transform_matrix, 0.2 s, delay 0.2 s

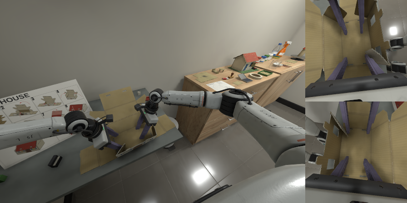R 500 -84 19, -2 41 -91, 100 7 0, 60. L 482 42 30, 13 -35 -93, -98 -17 -8, 70. Base. Camera 148 -31 544, 72 -28 -64, -36 -93 0
right matrix: -0.063 0.998 -0.024 0.500 0.911 0.068 0.407 -0.084 0.407 0.004 -0.913 0.019; gripper: 0.060
left matrix: 0.127 -0.983 0.134 0.482 -0.923 -0.166 -0.346 0.042 0.362 -0.080 -0.929 0.030; gripper: 0.070
base: 0.000 0.000 0.000

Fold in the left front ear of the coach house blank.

right matrix: -0.065 0.998 -0.025 0.499 0.913 0.070 0.402 -0.085 0.403 0.004 -0.915 0.012
left matrix: 0.131 -0.984 0.123 0.484 -0.918 -0.167 -0.360 0.033 0.375 -0.066 -0.925 0.029; gripper: 0.093
